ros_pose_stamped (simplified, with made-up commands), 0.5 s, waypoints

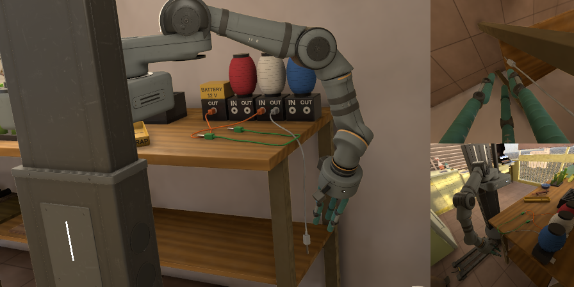R 448 -324 556, 32 36 -88, -47 87 18, 33. Base. Camera -817 -718 1127, 85 48 -24, 47 -88 -10
pose: {position: {x: 0.4475, y: -0.3238, z: 0.5557}, orientation: {x: -0.216, y: 0.944, z: 0.144, w: 0.204}}
gripper: {position: 0.0327}
base: {forward: 0.0000, left: 0.0000, turn_left: 0.000}

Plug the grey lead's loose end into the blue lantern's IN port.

pose: {position: {x: 0.4503, y: -0.2985, z: 0.5458}, orientation: {x: -0.133, y: 0.950, z: 0.196, w: 0.205}}
base: {forward: 0.0000, left: 0.0002, turn_left: 0.000}
